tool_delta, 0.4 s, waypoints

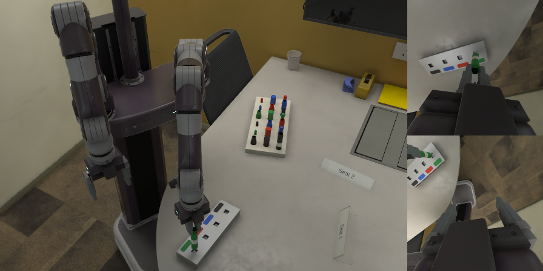R -283 867 776, 0 100 0, -84 0 -54, 94. L -47 1030 749, 1 100 1, -88 1 -47, 18. Base. Camera 1184, -1 65 76, 100 1 0

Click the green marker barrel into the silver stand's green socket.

R500500500500500500500 L500500502500500500482 B500500500
